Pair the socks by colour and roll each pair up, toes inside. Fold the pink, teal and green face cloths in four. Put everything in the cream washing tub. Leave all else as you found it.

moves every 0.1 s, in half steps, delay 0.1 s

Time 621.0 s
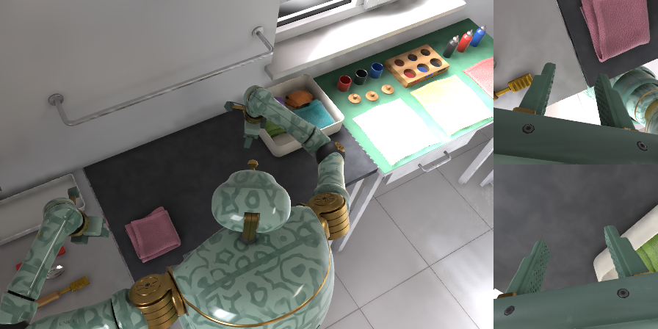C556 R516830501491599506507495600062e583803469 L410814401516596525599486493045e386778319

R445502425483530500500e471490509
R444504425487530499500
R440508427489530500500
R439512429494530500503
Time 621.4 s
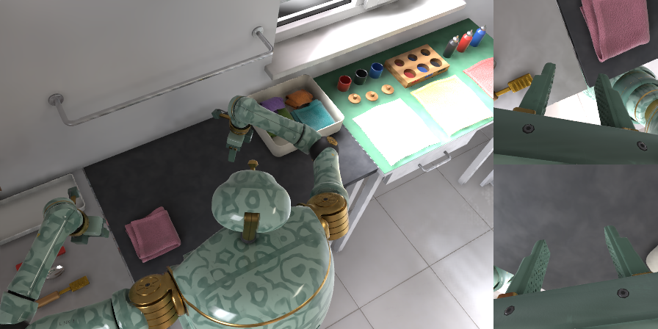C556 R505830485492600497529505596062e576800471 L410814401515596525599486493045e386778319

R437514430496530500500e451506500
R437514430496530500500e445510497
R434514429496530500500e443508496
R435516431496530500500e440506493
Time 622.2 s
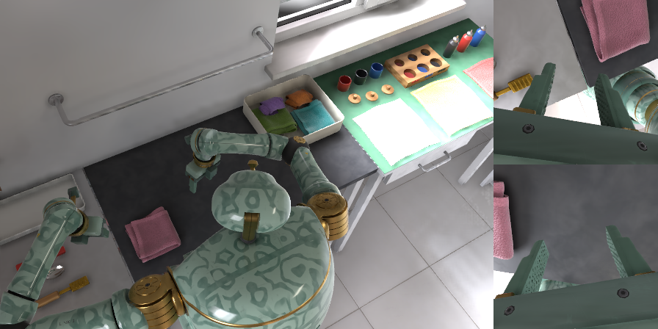C556 R478837457492600494567510574065e553801470 L410814401515596525599486493045e386778319

R438514432498528501500e433504476
R438518434496528500500e435508471
R441526435496524500500e437514464
R445534440498520501500e445520461
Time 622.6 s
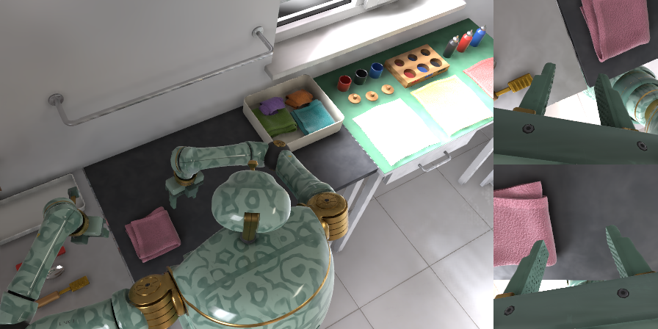C556 R465840443492600495581510558065e538802465 L410814401515596525599486493045e386778319

R453536450498514501500e455524461
R463536460498508501500
R475532473
R485524482501502502500
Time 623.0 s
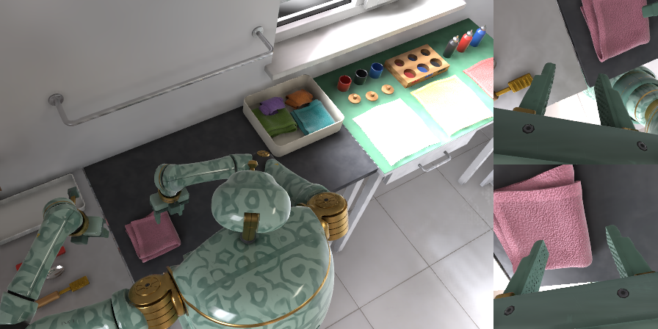C556 R455848432492599494587510548065e528806457 L410814401516596525599486493045e386778319

R495514491
R499504498
hold
hold
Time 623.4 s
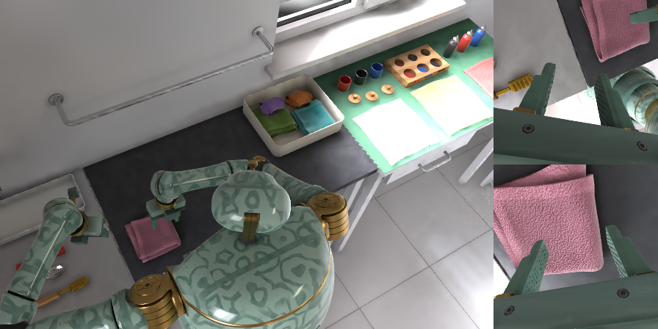C556 R453851430491599494587511548065e526808455 L410814401516596525599486493045e386778319

hold
R498518501
R496536501
R496544501
R496540501
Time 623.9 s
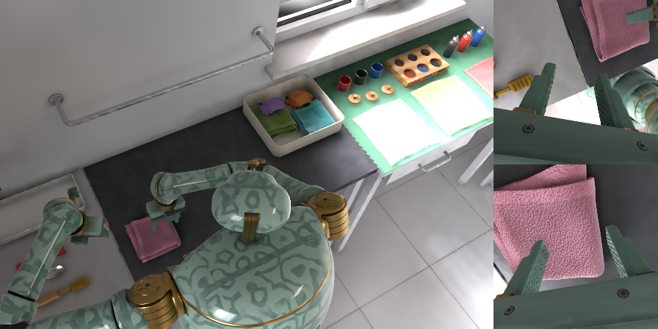C556 R452855430491599494587510548065e527810453 L410814401516596525599486493045e386778319

R500526500
hold
hold
hold
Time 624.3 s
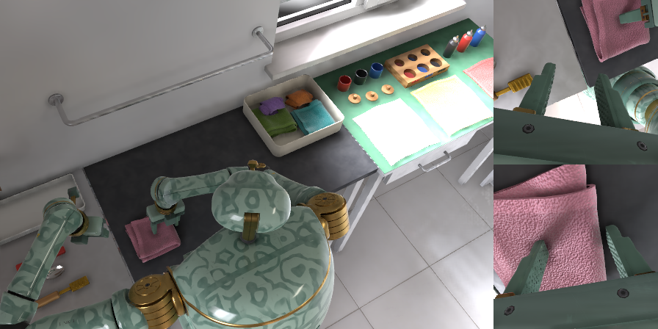C556 R452860430491599494587511548065e527813452 L410814401516596525599486493045e386778319

R500500500
R500502500
R499504498
R499504498
hold
R500502500
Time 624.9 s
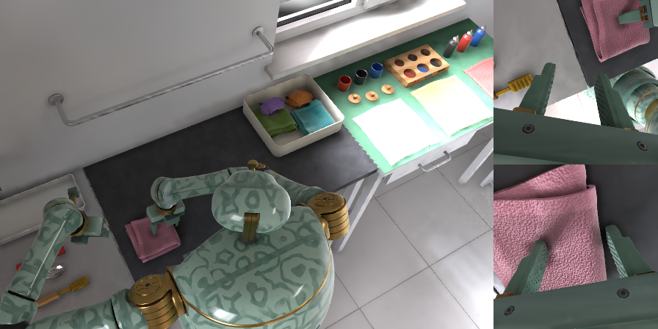C556 R451861430491599494587511548065e527814451 L410814401516596525599486493045e386778319

R500504500
hold
R499504498502502499495
R497504497
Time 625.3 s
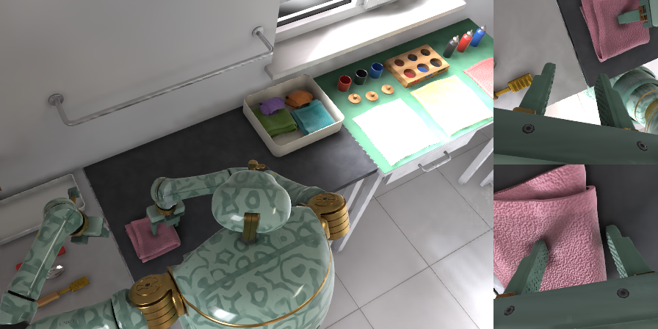C556 R451861430491599494587511548065e527814451 L410814401516596525599486493045e386778319

R496502495500500500494
R494502496
R495504498499500498495
R494504496501500497500
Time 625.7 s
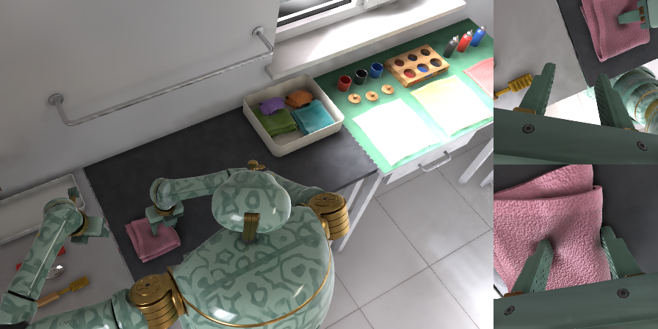C556 R450861429490599494587511547050e526814451 L410814401516596525599486493045e386778319

R497504497502500499494
R495504498
R497506497499500498495
R494504496
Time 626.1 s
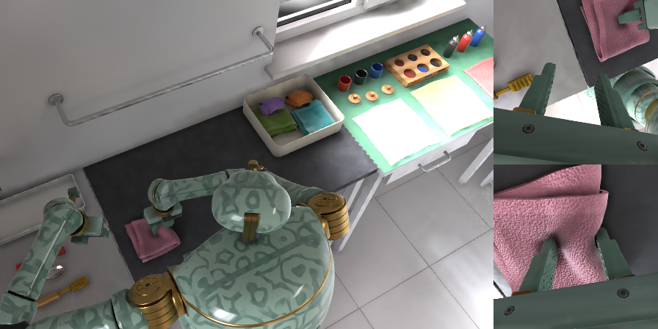C556 R449861429490599494587511547039e525814450 L410814401515596525599486493045e386778319

R494504496502500499494
R494504496502500499500
R497504497501500497495
R495506498
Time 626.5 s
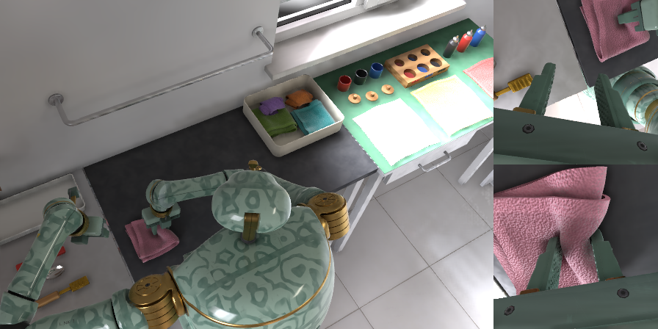C556 R448861428490599495587511547028e524813449 L410814401516596525599486493045e386778319

R495506498500500500493
R494504496
R497504497500500500494
R494506496
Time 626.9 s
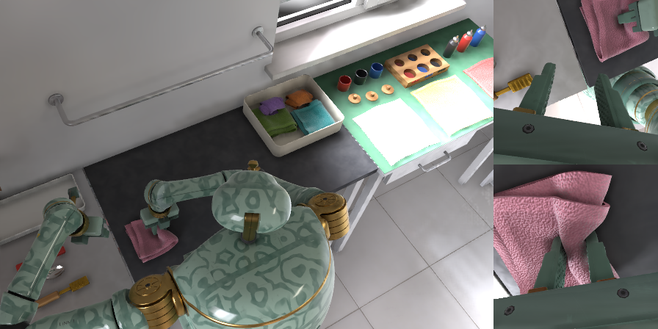C556 R447861427490599494587511547019e523813448 L410814401515596525599486493045e386778319

R495506498501500497491
R497504497
hold
hold
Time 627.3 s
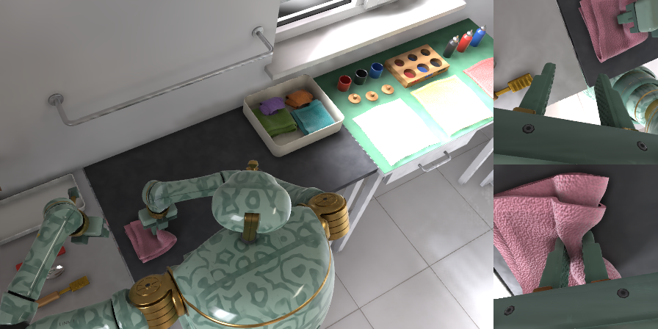C556 R446861427491599495588510547015e521813448 L410814401516596525599486493045e386778319

R500506500500500500492
hold
R502506499500500500493
R502506499500500500493
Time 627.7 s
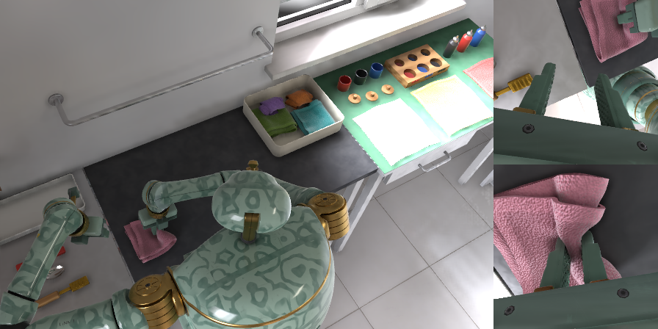C556 R446861427491599495587511547014e521813448 L410814401515596525599486493045e386778319

R500506500500500500493
hold
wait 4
R497494499
R497484497
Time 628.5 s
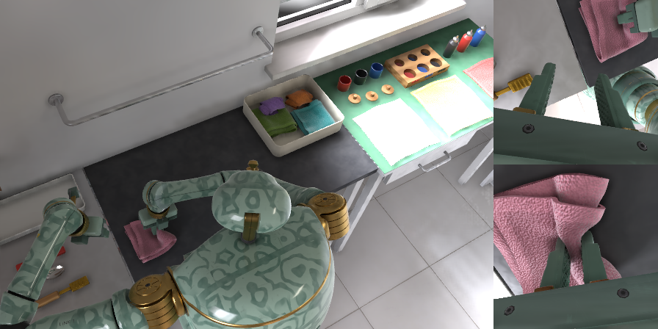C556 R446861427490599495587511547014e522813448 L410814401515596525599486493045e386778319

R495470498
R493452498502500499500
R494434500
R496424501
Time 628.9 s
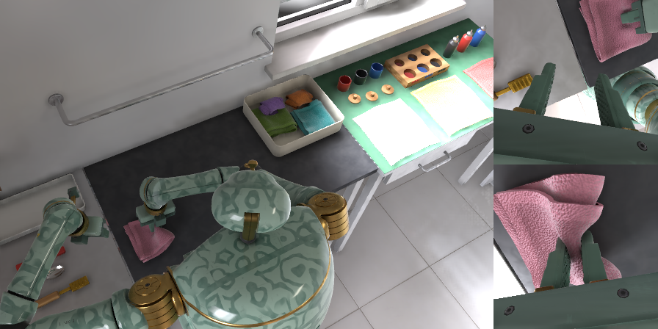C556 R444853427491599495587510548014e520809449 L410814401516596525599486493045e386778319

R500422506
R506422510
R513426517e500454523
R518430519e507456525
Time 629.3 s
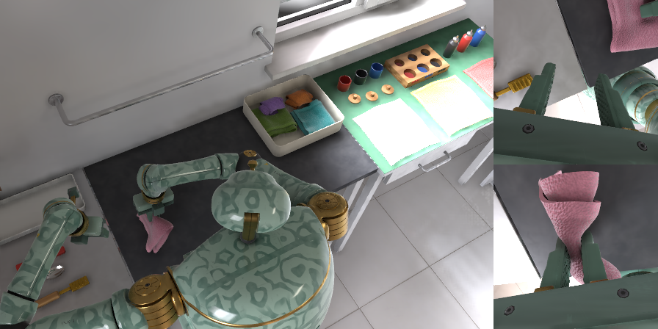C556 R445837428491599496587510548014e518799453 L410814401516596525599486493045e386778319

R525440527e515462528
R533452535
R542468542
R548478548
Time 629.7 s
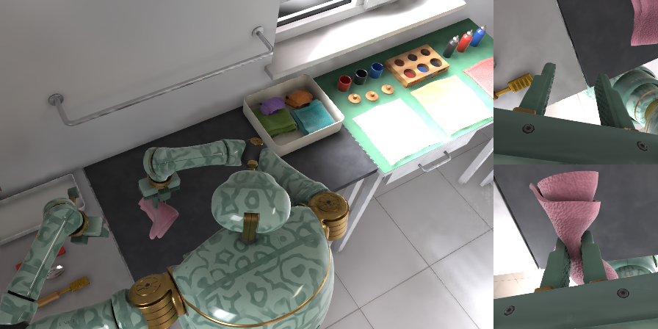C556 R450826435491599495587510547014e521791459 L410814401516596525599486493045e386778319

R554486552
R556490556e557498532
R557490555e558502529
R557490555e559498527
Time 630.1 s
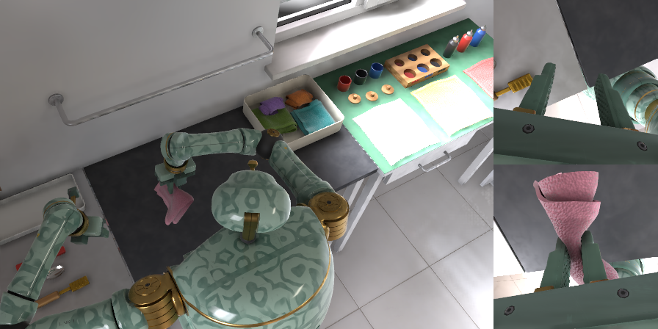C556 R462823446491599495587511547014e533789467 L410814401516596525599486493045e386778319

R557490555e559496525
R556490556e557494521
R556492556e558496518
R556490556e560494516
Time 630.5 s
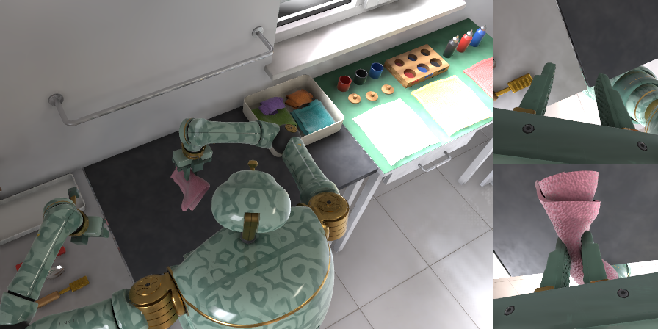C556 R473821457491599495587511547014e546789472 L410814401516596525599486493045e386778319

R557490553e556496513
R557490553e555496509
R557490555e554496507
R558492557e553496505
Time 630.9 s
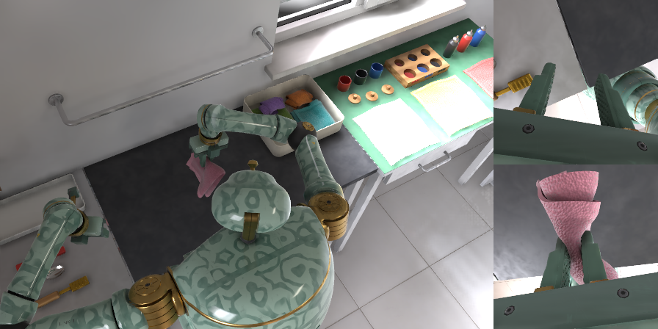C556 R485819469491599495587511547014e558788475 L410814401516596525599486493045e386778319

R557494555502502499500e553498503
R557494555e549498500
R557496555502500499500
R559498554
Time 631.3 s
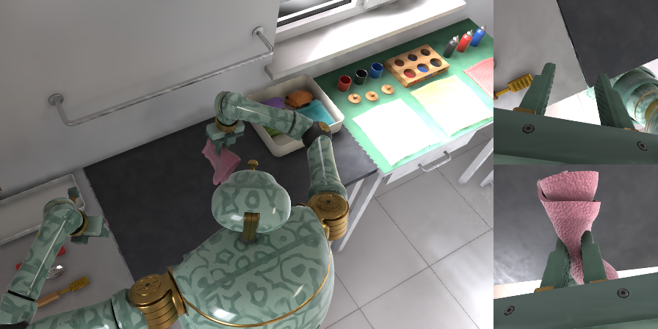C556 R497817481491599495588511547014e570788475 L410814401516596525599486493045e386778319

R559498554
R557498553
R557498553e535504495
R557498553e532506494
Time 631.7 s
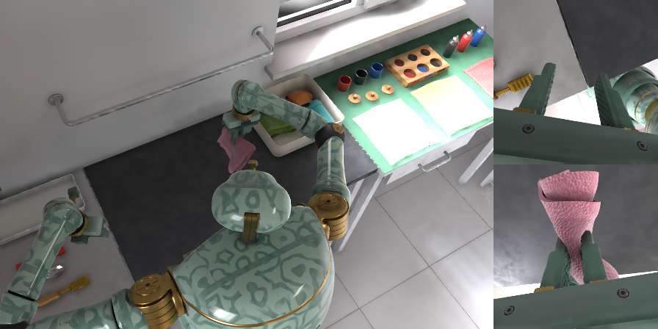C556 R509817492491599495587511547014e579787474 L410814401516596525599486493045e386778319

R559500554e529502493
R559498554e528498494
R557498553e522498496
R557500555501500497500e519500495
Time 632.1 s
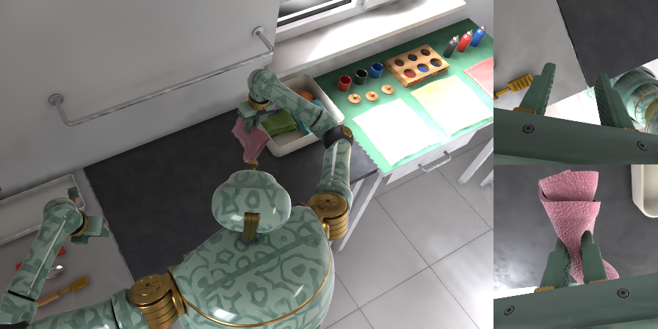C556 R522817503491599495587511547014e586788473 L410814401516596525599486493045e386778319

R557500555e516498496
R559498554e514498497
R559498554e509500496
R557500553
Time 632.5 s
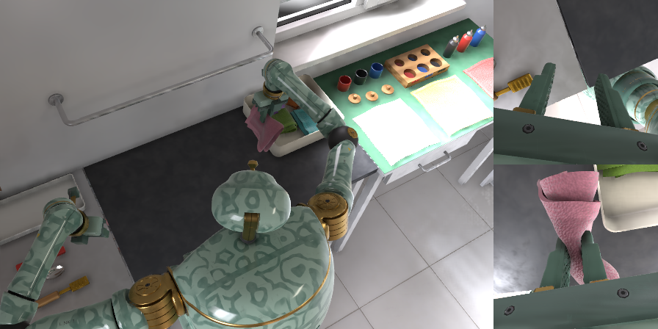C556 R534817515491599495587510547014e590788472 L410814401516596525599486493045e386778319

R558504551
R557510549
R551514543
R543518533
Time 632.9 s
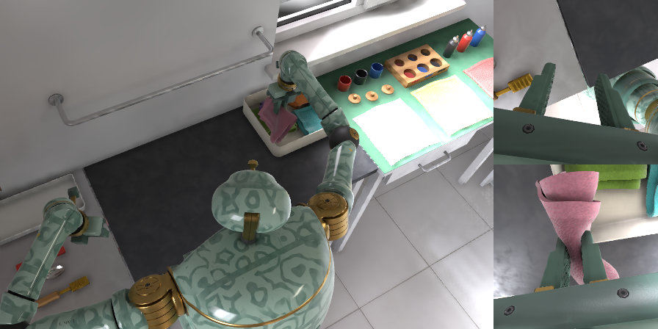C556 R546819526491599495587510547014e590788472 L410814401516596525599486493045e386778319

R532516522
R520512514
R509504507
hold
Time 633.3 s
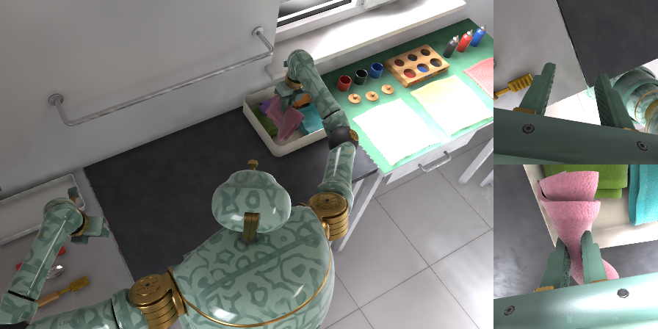C556 R552822530491599495587510548014e590789471 L410814401516596525599486493045e386778319

R500498500
hold
hold
hold
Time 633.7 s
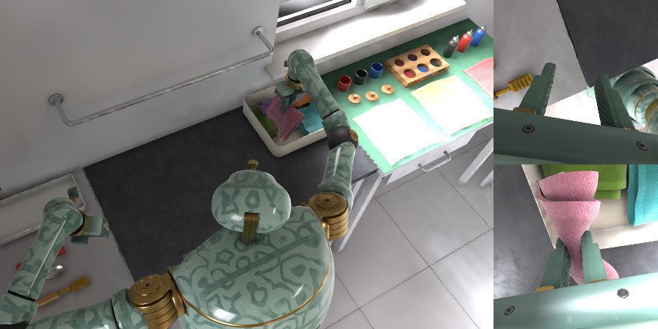C556 R552822530491600495587510548014e590789471 L410814401516596525599486493045e386778319

hold
hold
hold
hold
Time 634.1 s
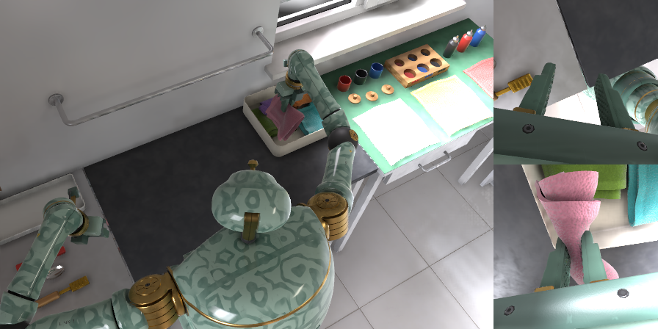C556 R552822530491600495587510548014e590789471 L410814401516596525599486493045e386778319

hold
hold
hold
hold
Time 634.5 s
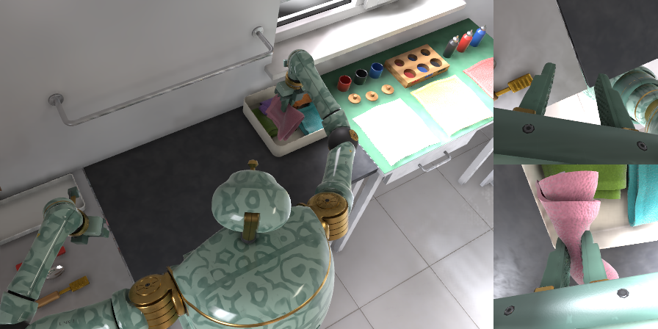C556 R552822530491600495587510548014e590789471 L410814401516596525599486493045e386778319

R500502500
R501506502
R501512504
R500518506
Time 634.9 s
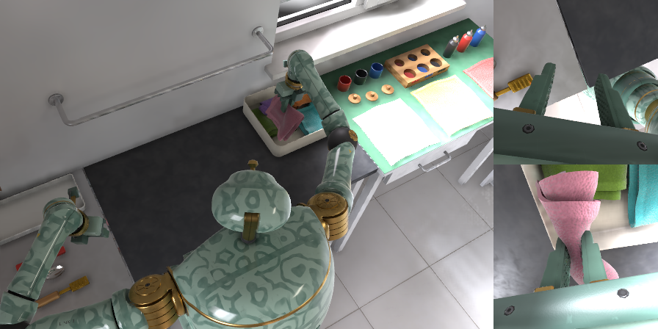C556 R552823531491600495587510548014e589789471 L410814401516596525599486493045e386778319

R500524506500502500500
R501526508e489520498
R501528508
R500528506
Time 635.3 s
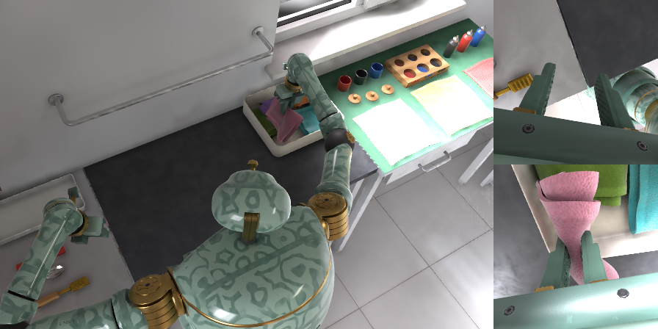C556 R552828532491599495588510547014e588792471 L410814401516596525599486493045e386778319

R501528504
R503528501
R504530500
R505528502
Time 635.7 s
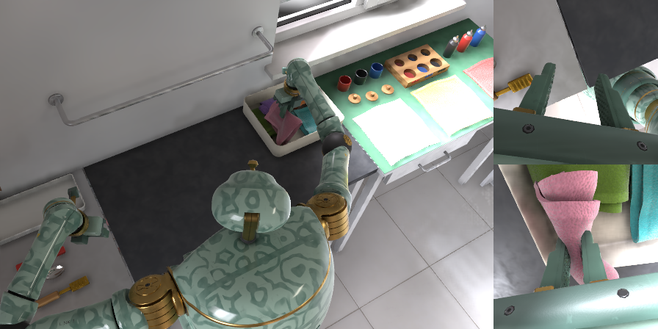C556 R552835533491599495588510547014e586795471 L410814401516596525599486493045e386778319

R508528503
R510526505
R512526504
R513526506
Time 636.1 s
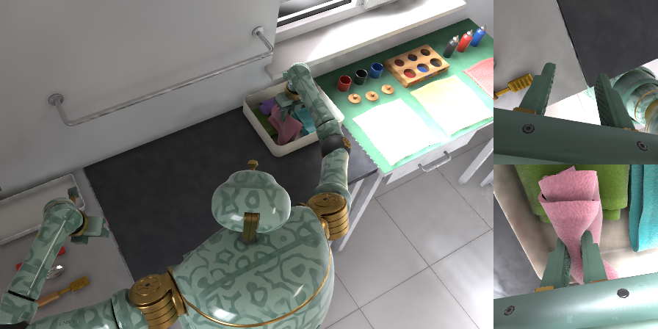C556 R554841534491599495588510547014e586798470 L410814401516596525599486493045e386778319

R515526505
R515524507
R517522506
R516522509
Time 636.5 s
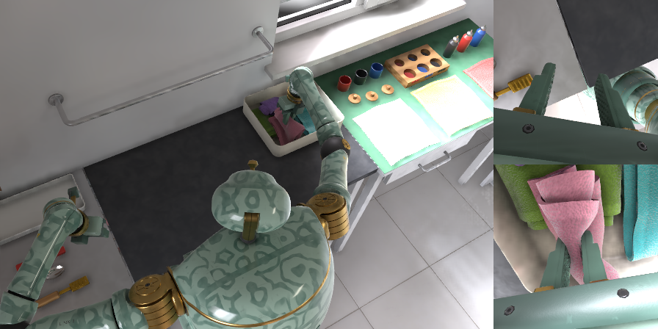C556 R557846535491599495588510547014e586799470 L410814401516596525599486493045e386778319

R515518507
R513516506
R512512504
R508508503
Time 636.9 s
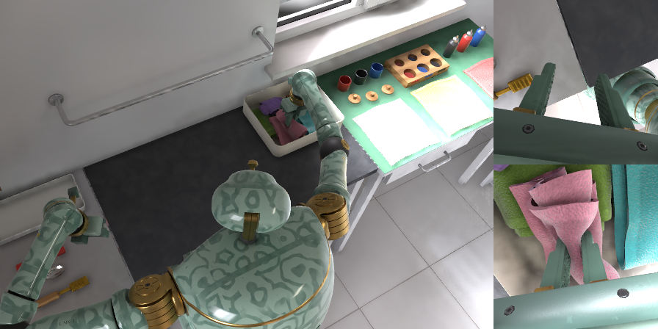C556 R560850537491599495588510547014e585800470 L410814401516596525599486493045e386778319

hold
hold
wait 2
R504500500
R507498502
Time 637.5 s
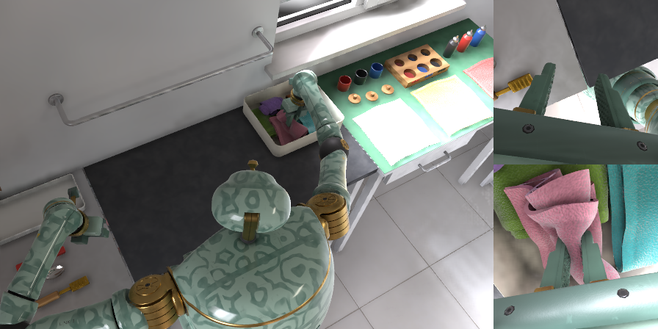C556 R560851537491599495588510547014e585800470 L410814401516596525599486493045e386778319

R510498505501500502500
R514498508
R516498509
R519498510
